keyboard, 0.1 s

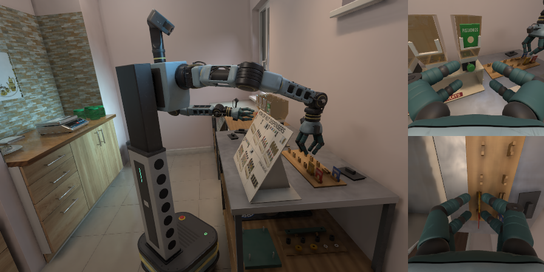R 427 383 877, -7 100 0, 100 7 4, 18, tips 19 -17 131, 19 17 131, -19 17 131, -19 -17 131. L 274 297 1267, 93 14 -34, -34 0 -94, 48, tips 19 32 115, 19 -32 115, -19 -32 115, -19 32 115. Base. Camera 494, -3 30 95, 100 9 0

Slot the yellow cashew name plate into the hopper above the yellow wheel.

R> f2 s3 x1 L> x1
